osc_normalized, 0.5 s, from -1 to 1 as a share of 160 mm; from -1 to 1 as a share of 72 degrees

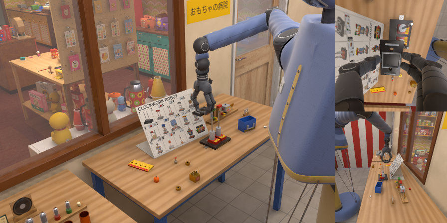R 411 -653 224, 0 1 -100, -75 66 0, 52, tips 0 -38 177, 15 37 178, -15 36 178. Base. Camera 454 1033 1000, 8 -90 -42, -100 -7 -5

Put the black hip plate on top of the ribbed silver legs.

[-0.283, -0.060, 0.021, 0.000, 0.001, 0.007, 0.51, 0.000, 0.000, 0.000, 0.000, 0.000, 0.000, 0.000, 0.000, 0.000, 0.000, 0.000, 0.000]
